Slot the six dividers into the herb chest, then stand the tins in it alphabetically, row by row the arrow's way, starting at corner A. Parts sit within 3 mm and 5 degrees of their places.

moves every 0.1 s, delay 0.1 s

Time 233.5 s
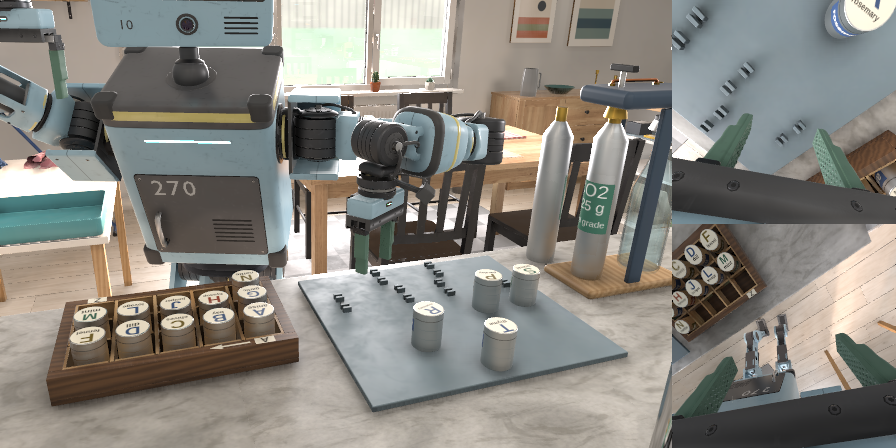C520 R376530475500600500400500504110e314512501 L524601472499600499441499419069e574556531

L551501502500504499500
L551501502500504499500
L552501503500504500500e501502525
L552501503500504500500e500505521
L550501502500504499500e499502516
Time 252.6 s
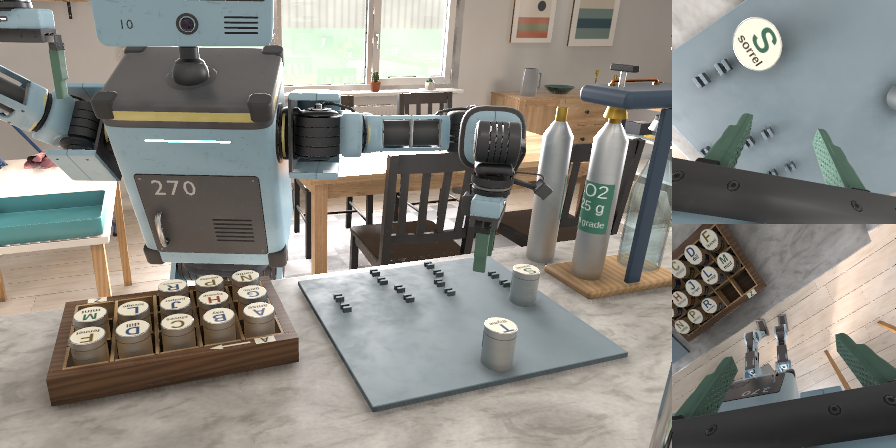C520 R376530475500600500400500504110e314512501 L574602478500600500462500407069e575557555

L538501505e500502501
L527500503500499499500
L516500502
L507500501
L502500500500500500500
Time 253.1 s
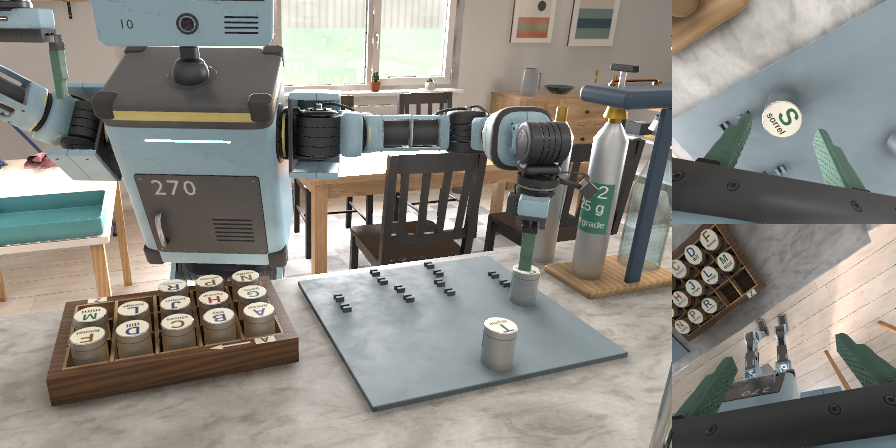C520 R376530475500600500400500504110e314512501 L589602480500600500463500407069e574557555

hold
hold
L499505500500501500500
L499511501500502500500
L499518501
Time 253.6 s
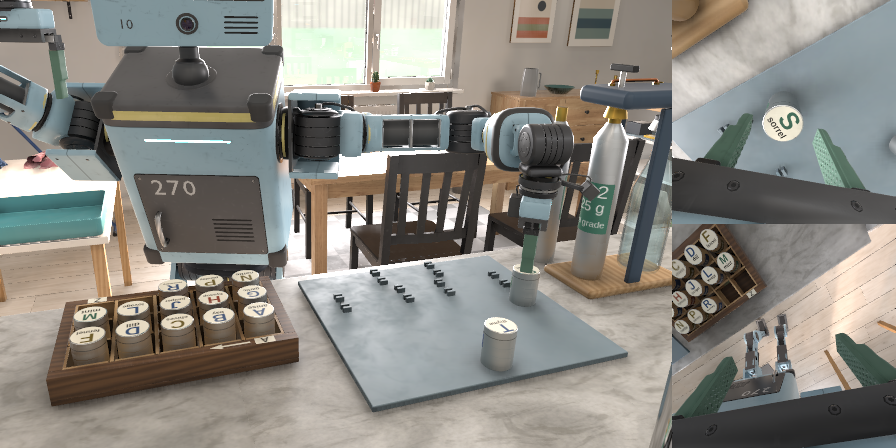C520 R376530475500600500400500504110e314512501 L589603480500600500462500408069e574557555

L500521501
L500517500
L500511500
L500506500
L500502500
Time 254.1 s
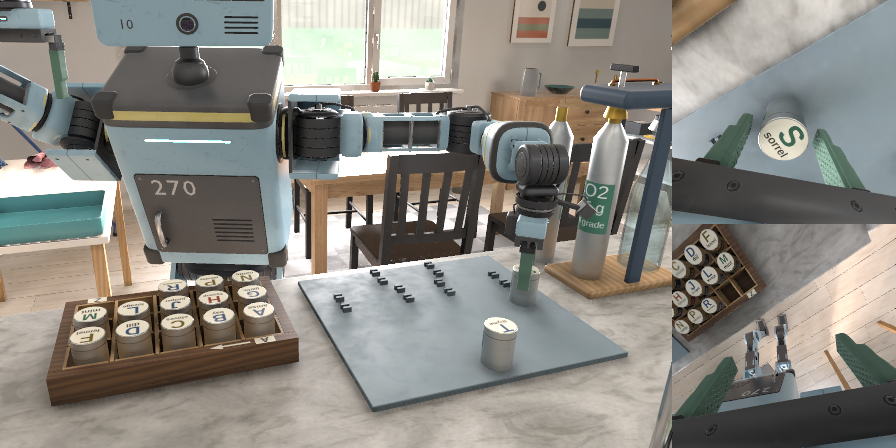C520 R376530475500600500400500504110e314512501 L589612481500600500461500408069e574557556

hold
L500500500500500500470
hold
hold
hold
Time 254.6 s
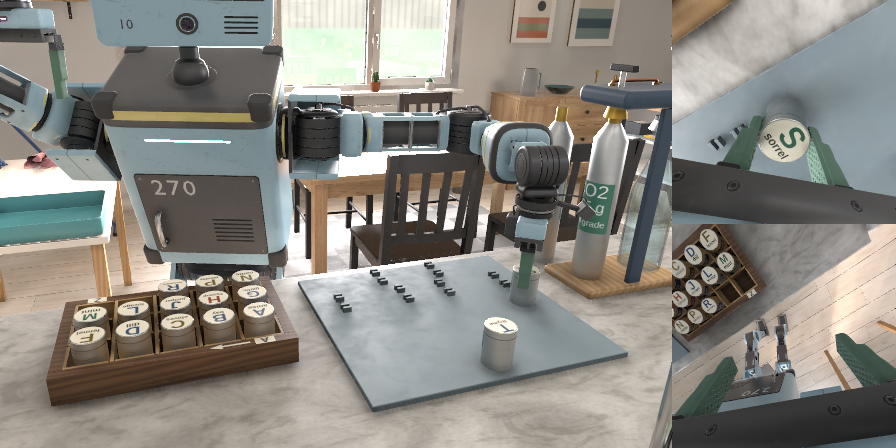C520 R376530475500600500400500504110e314512501 L589612481500600500461500408047e574557556

L500498500
L500492500
L499483500
L497468499
L493457499e501502494
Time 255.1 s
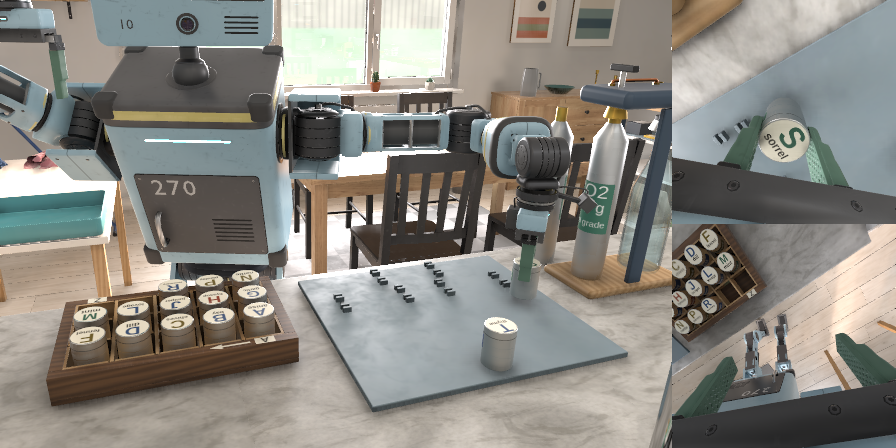C520 R376530475500600500400500504110e314512501 L589604480500600500461500408047e574556556

L480458497
L466466494500501500500
L456480492
L450492492
L448499492
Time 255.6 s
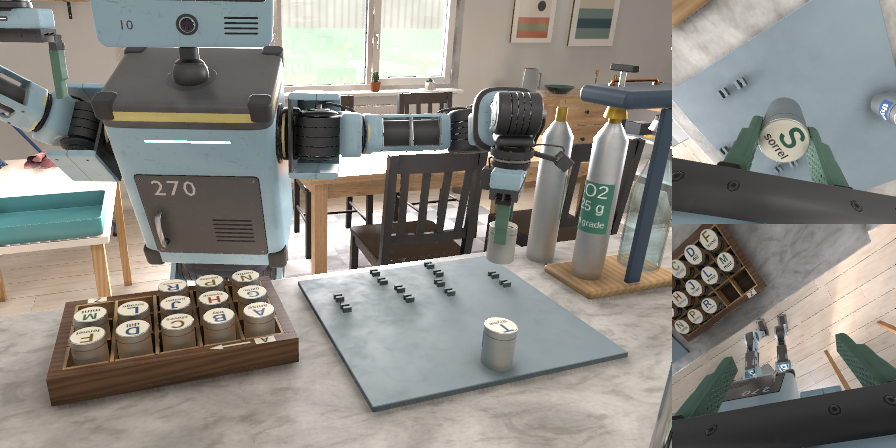C520 R376530475500600500400500504110e314512501 L573589478500600500460500408047e575556552

L447501491500501500500
L447502491
L447501491
L447501492
L447501491500501501500
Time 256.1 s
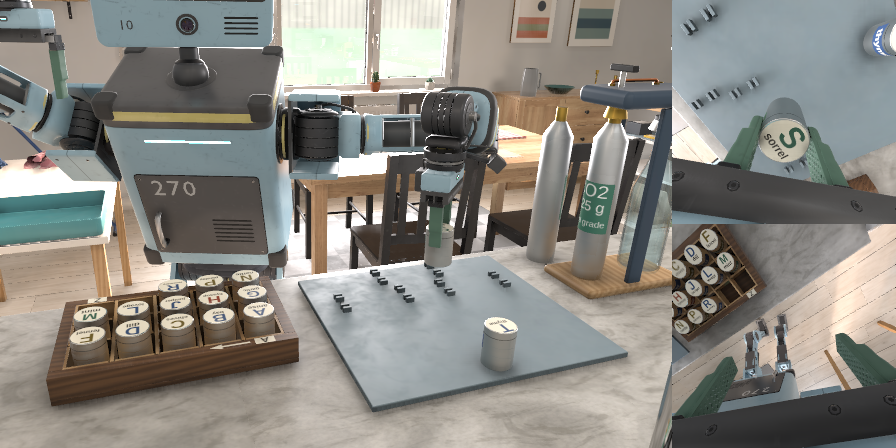C520 R376530475500600500400500504110e314512501 L541590473501600499460500409047e575555539

L447501491
L448501491e495495458
L448501492e491493456
L447500491500501501500
L447501491
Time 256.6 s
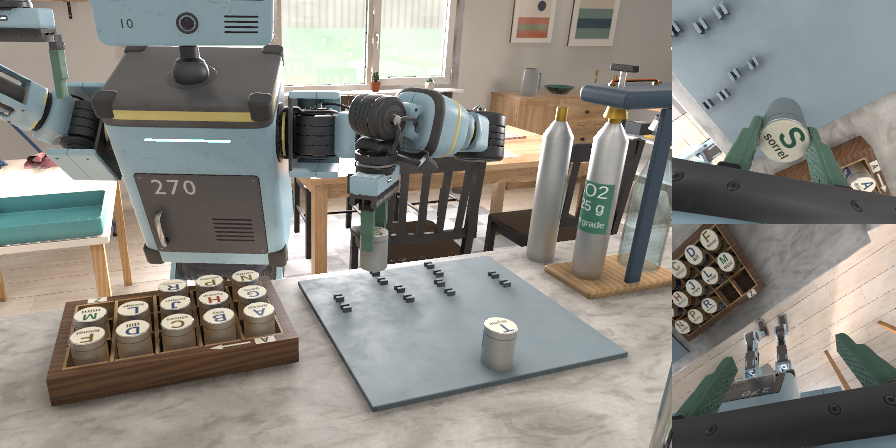C520 R376530475500600501400500504110e314512501 L512590469501600500458500409047e571553516

L447500491
L448501492e474493451
L448501492e469492452
L447500492500501501500e466493454
L447500491e462495456
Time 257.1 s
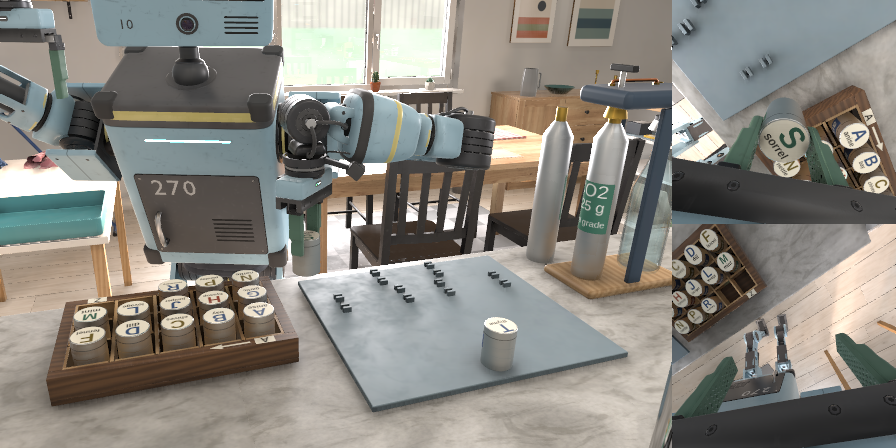C520 R376530475500600500400500504110e314512501 L486590465501600500458500409047e559550494

L448501491e459493460
L448501491e455494463
L448500492500501500500e453497466
L447500492e451496470
L447501491e452496475
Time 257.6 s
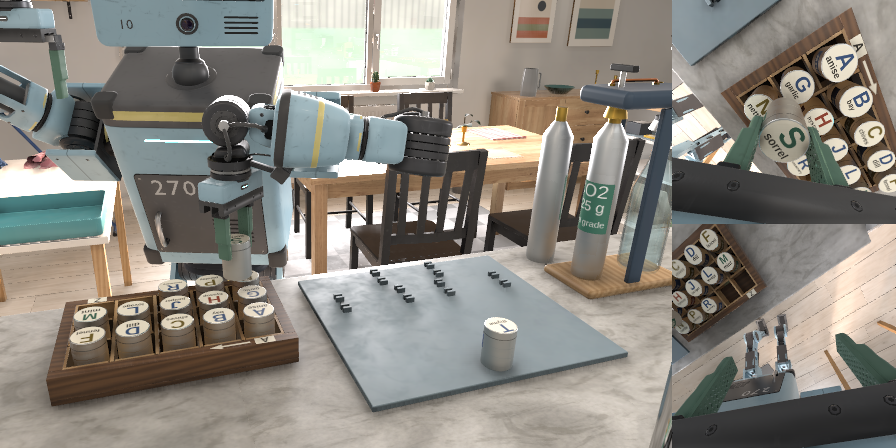C520 R376530475500600500400500504110e314512501 L457591461501600500457501410047e535547473

L448501491e451497479
L448500492499501501500e450497483
L449500492e451497487
L453500493e455497491
L461501494
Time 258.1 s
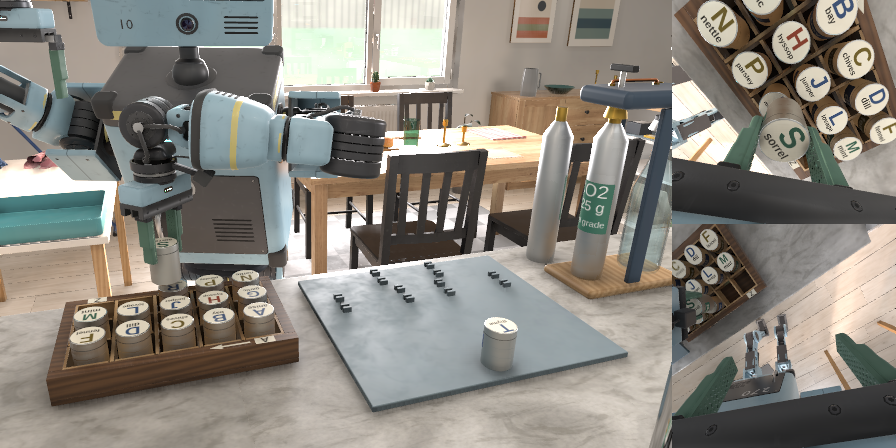C520 R376530475500600500400500504110e314512501 L429591457501600499456500410047e508545462

L473501495
L484500497500501500500
L493500499
hold
hold
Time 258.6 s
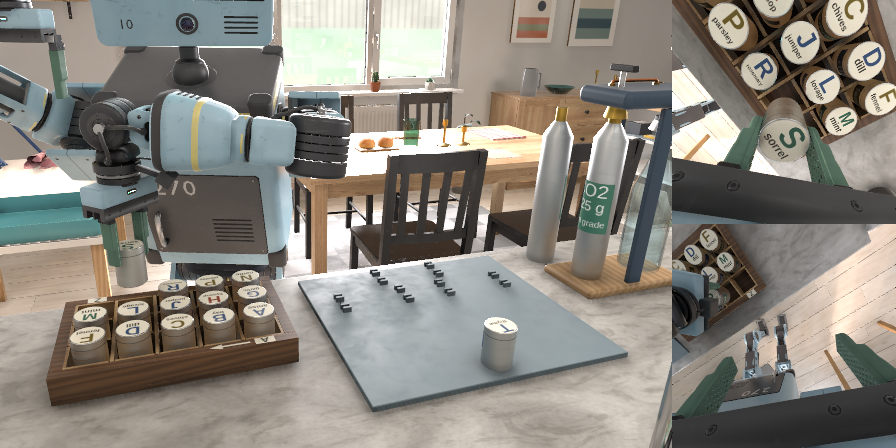C520 R376530475500600500400500504110e314512501 L418591455501600499455499411047e494545461

L500508500500499501500
L500517499
L500528500
L500534500
L500534500
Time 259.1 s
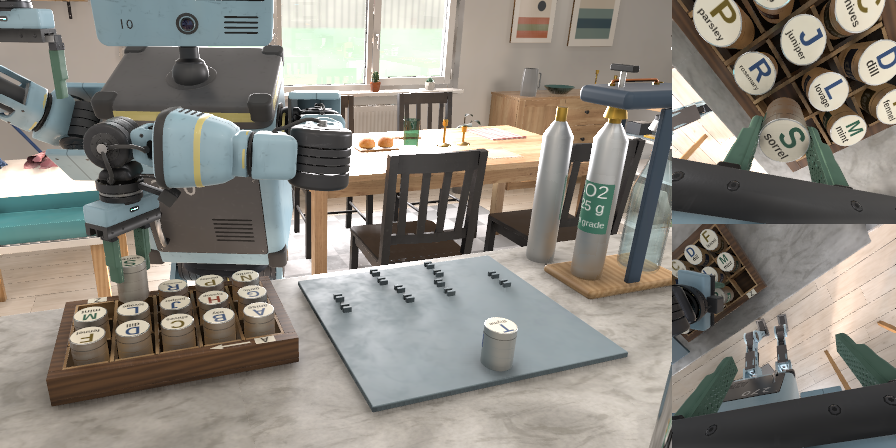C520 R376530475500600500400500504110e314512501 L418602455500600499456499410047e495552460

L500528500e499512499
L500519501
L500511501
L500505500
hold
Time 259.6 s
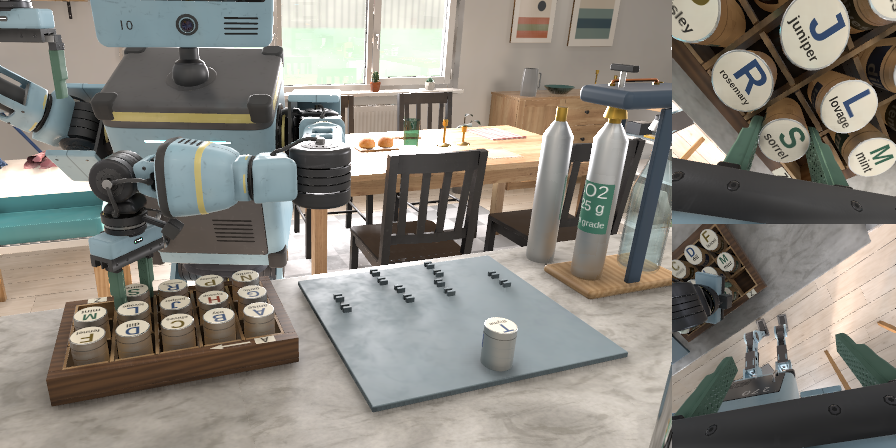C520 R376530475500600500400500504110e314512501 L418612455500600499456499410047e495556460

hold
L500501499500500500512
L500497499500500500522
L500484500
L503471500
L516471498
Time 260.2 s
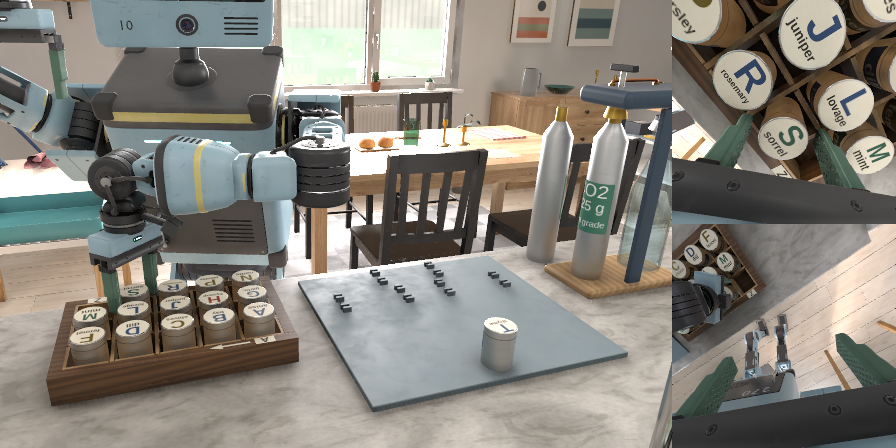C520 R376530475500600500400500504110e314512501 L418607455500600499456499410069e495553460

L530478495
L543489493e540493507
L551497492500499500500e546498510
L553501492e548502513
L553502492e547503516
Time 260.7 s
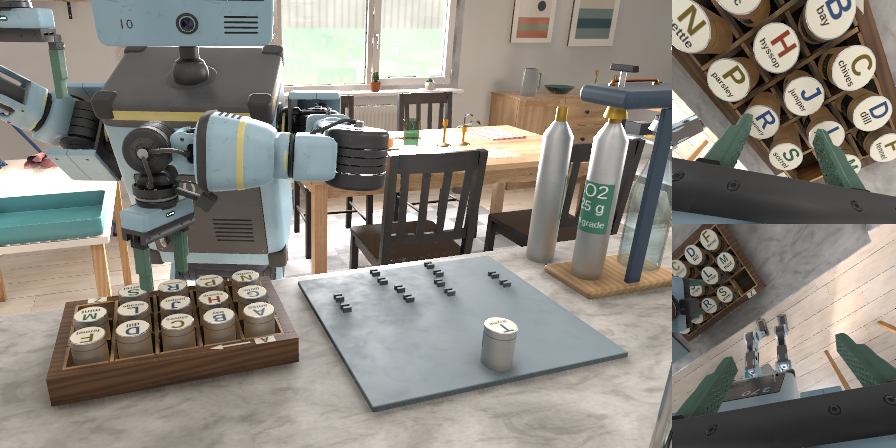C520 R376530475500600500400500504110e314512501 L438599452500600499457499410069e517550464

L553501492e544502519
L553501492e543502522
L552501492
L552501492
L553501492
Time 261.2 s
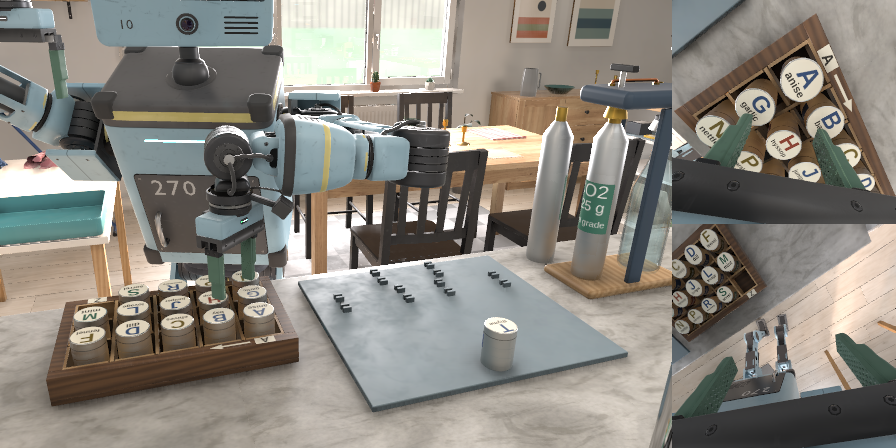C520 R376530475500600500400500504110e314512501 L464600447500600499457499410069e537552473

L553501492500499499500
L553501492e530500529
L552501492e527500529
L552501492e523501528
L553501492
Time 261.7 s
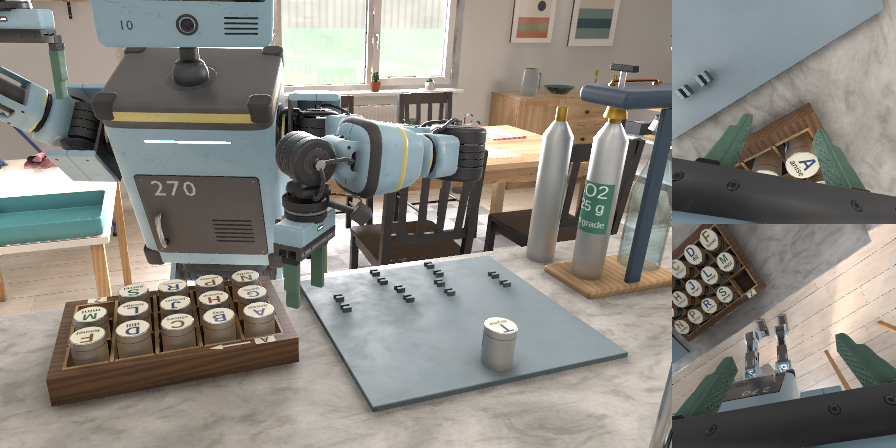C520 R376530475500600500400500504110e314512501 L493601443500600499457499410069e555553489

L553501492
L553501492
L552501491500499500500
L552501492
L552501492
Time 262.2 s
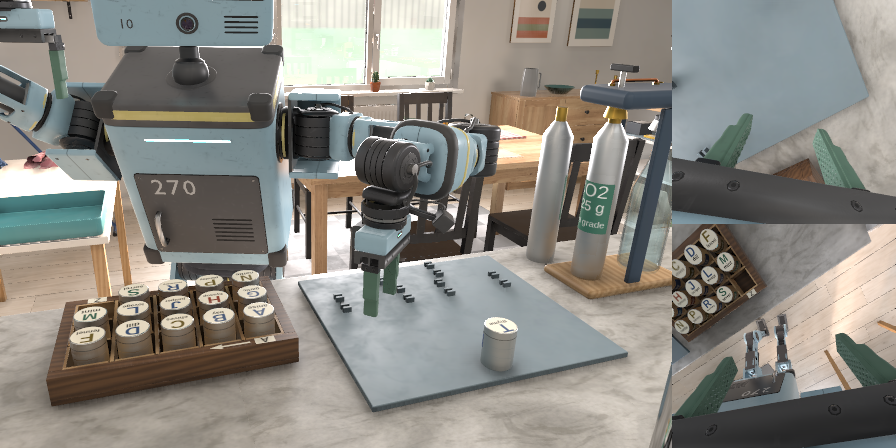C520 R376530475500600500400500504110e314512501 L522601438499600500458500409069e564555502

L553501492
L553501492e504497508
L552501492
L546500493500499499500
L539501494
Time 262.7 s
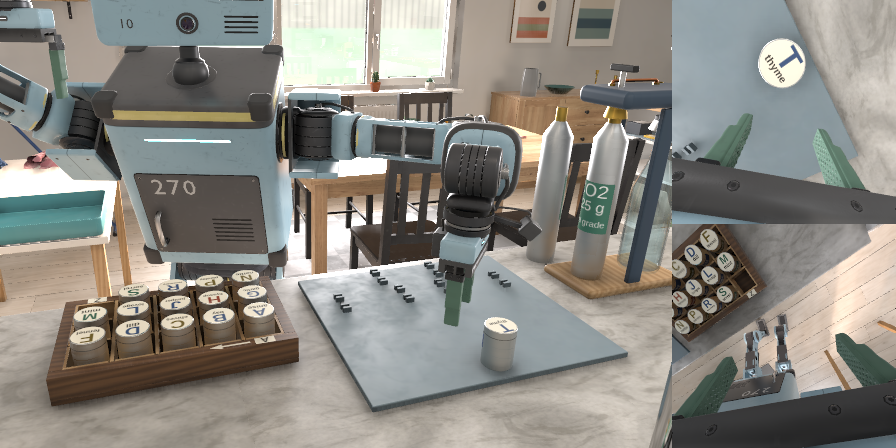C520 R376530475500600500400500504110e314512501 L553602433499600500458500409069e567555508

L527501495
L516501497
L507500499
hold
hold
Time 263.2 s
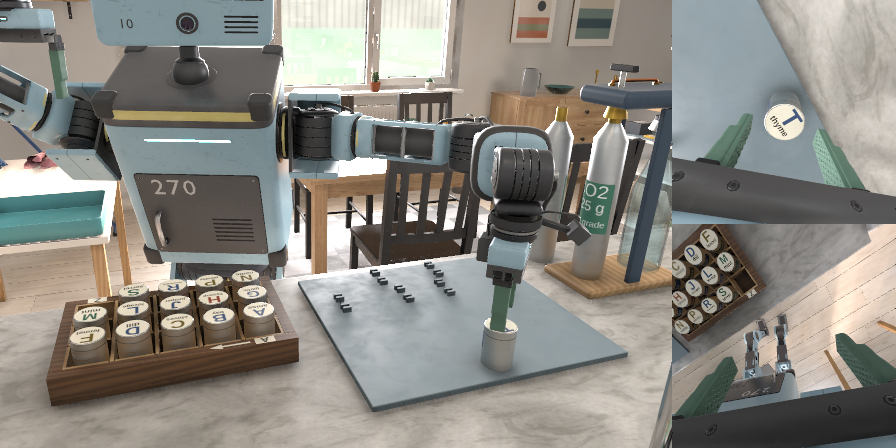C520 R376530475500600500400500504110e314512501 L564602431500600500459500409069e567555507

hold
L500505499500499500500
L500511499500498500500
L499517499
L499520500
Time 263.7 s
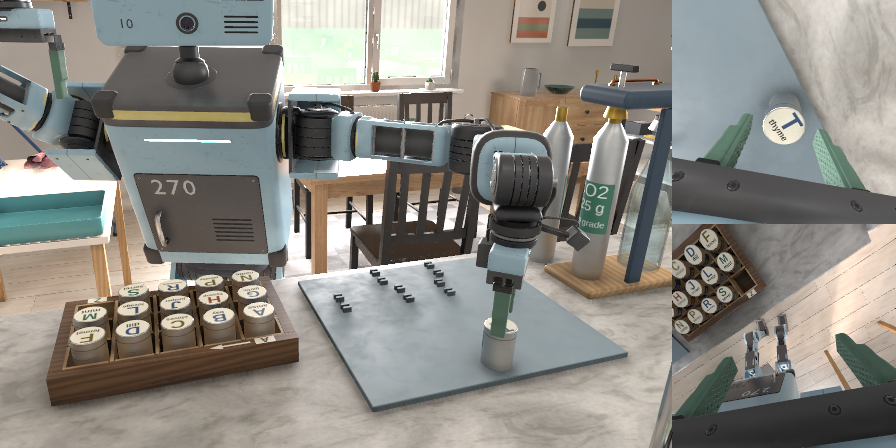C520 R376530475500600500400500504110e314512501 L564605431500600500460500408069e567556507

L500517500
L500511500
L500505500
hold
hold
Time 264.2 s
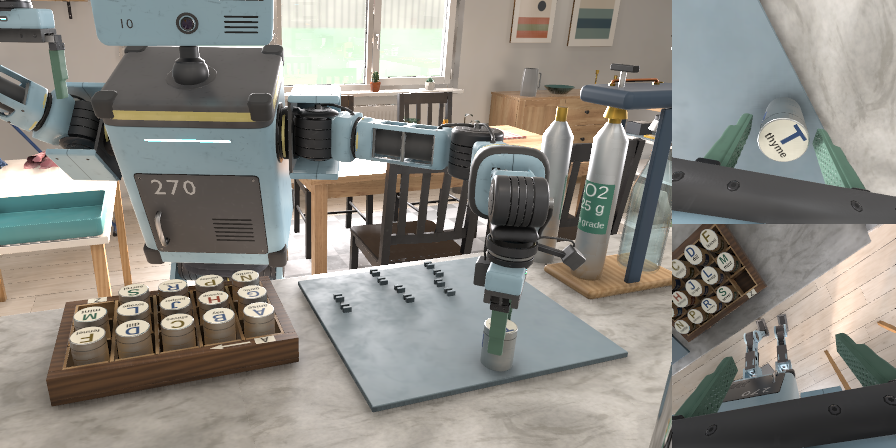C520 R376530475500600500400500504110e314512501 L564611431500600500460500408069e567558508

L500500500500499500470
hold
hold
hold
L500498500
L500492500
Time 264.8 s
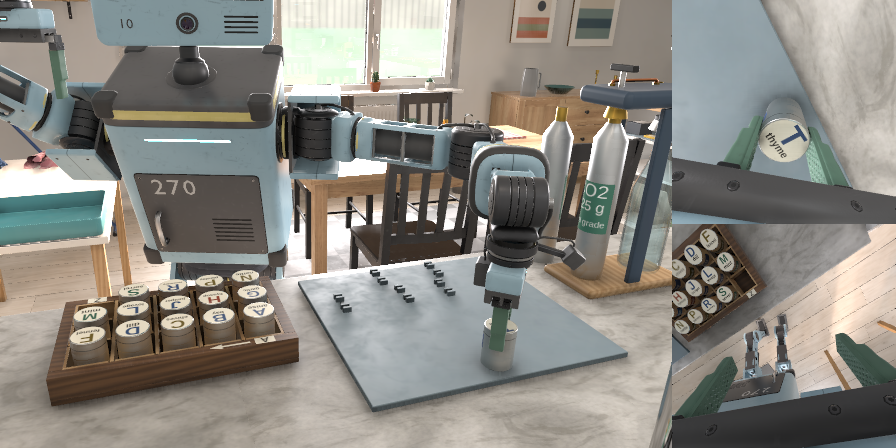C520 R376530475500600500400500504110e314512501 L564611431500600500461500408047e567558508

L500483500
L497468500
L492457500500501500500e499486499
L479458502
L466466504500501500500
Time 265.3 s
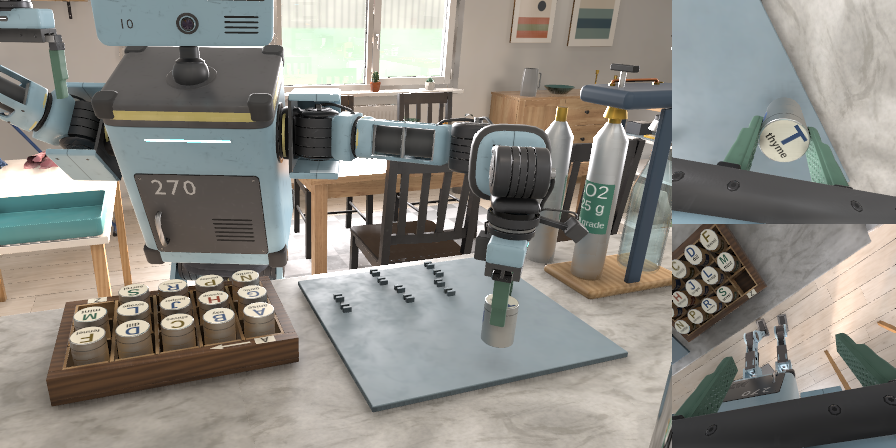C520 R376530475500600500400500504110e314512501 L562599431500600500460500408047e567554507

L455480504
L449494505
L447499506
L447500506e494497489
L447501505500501500500e492496486
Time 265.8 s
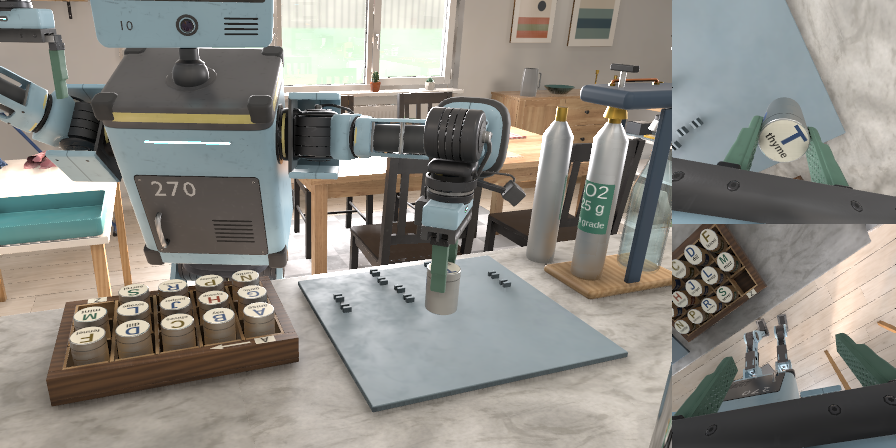C520 R376530475500600500400500504110e314512501 L536589434500600500460500408047e565551503

L447501505e490497483
L447502506e488497481
L447500506500501501500
L447500506
L447501505
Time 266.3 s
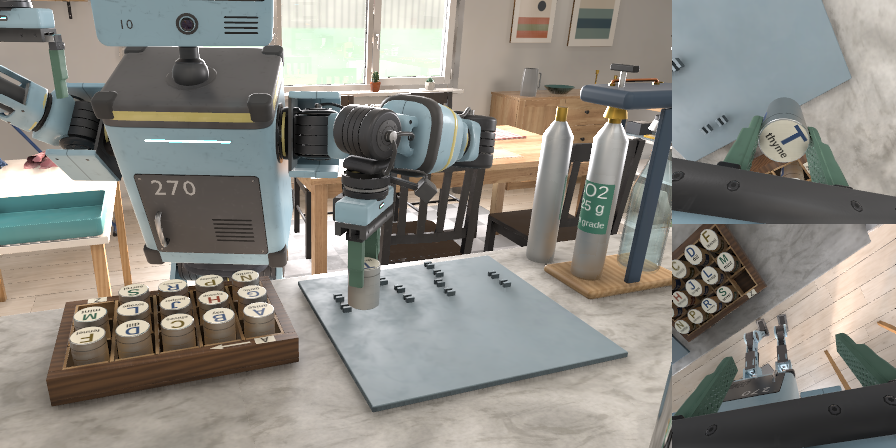C520 R376530475500600500400500504110e314512501 L507590438501600499458499409047e557550492

L447501505
L447501506e475494474
L447500506
L447499505500501500500
L447501505
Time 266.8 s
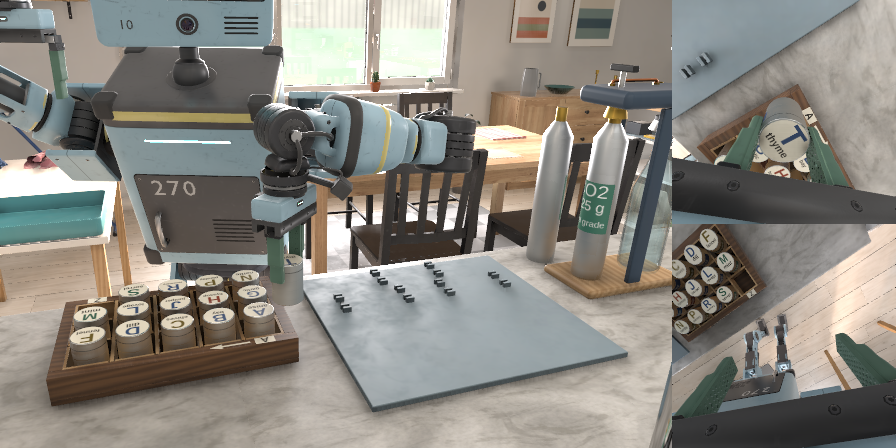C520 R376530475500600500400500504110e314512501 L478590441501600499458499409047e542548477

L447501505500501501500e463494476
L447501506
L447500506
L447500506
L447500505500501500500
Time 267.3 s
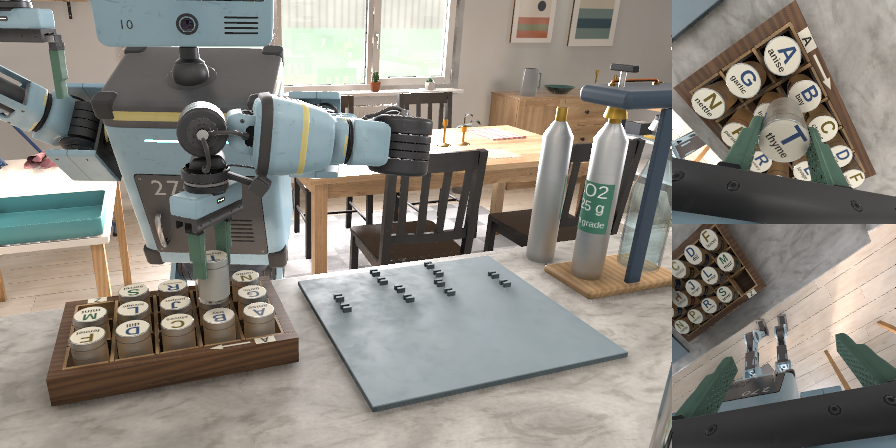C520 R376530475500600500400500504110e314512501 L451591444500600499457499410047e524546467

L448501505e453496487
L448501506e452496490
L447500506e450497493
L448500506e452496497
L453500505500501501500
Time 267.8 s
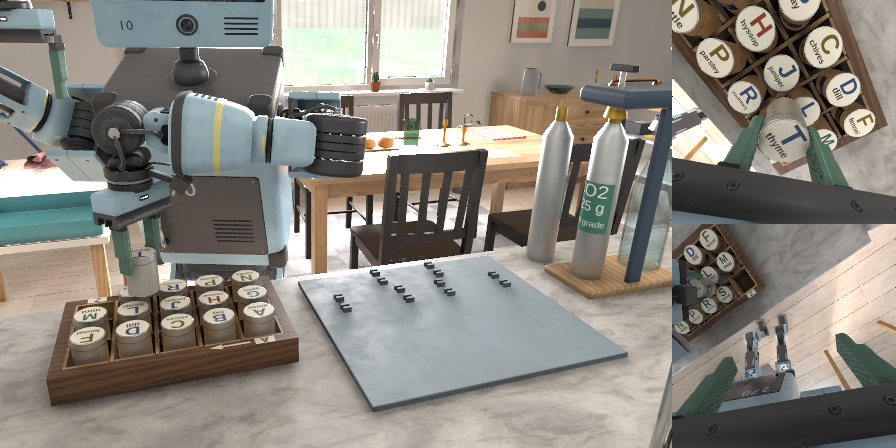C520 R376530475500600500400500504110e314512501 L423591448501600499456500410047e497544461

L461501504
L473501503
L483500502
hold
L498500500
